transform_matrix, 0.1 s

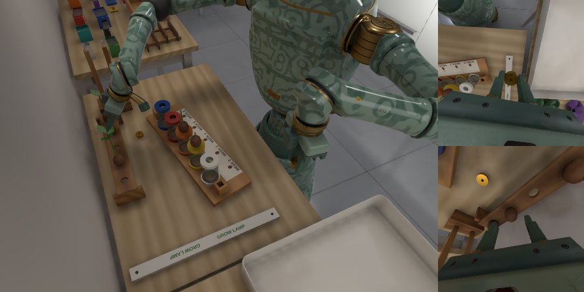R 664 -259 129, 29 -31 -91, 74 67 0, 56. L 450 308 261, 0 0 -100, 46 89 0, 27. Base. Camera 869 508 821, -43 -49 -76, -75 67 -1
right matrix: -0.610 0.739 0.287 0.664 0.670 0.674 -0.310 -0.259 -0.422 0.003 -0.906 0.129; gripper: 0.056
left matrix: -0.887 0.462 0.000 0.450 0.462 0.887 -0.001 0.308 0.000 -0.001 -1.000 0.261; gripper: 0.027
base: 0.000 0.000 0.000

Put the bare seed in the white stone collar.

right matrix: -0.610 0.739 0.286 0.670 0.670 0.674 -0.310 -0.266 -0.422 0.003 -0.906 0.107
left gripper: 0.019
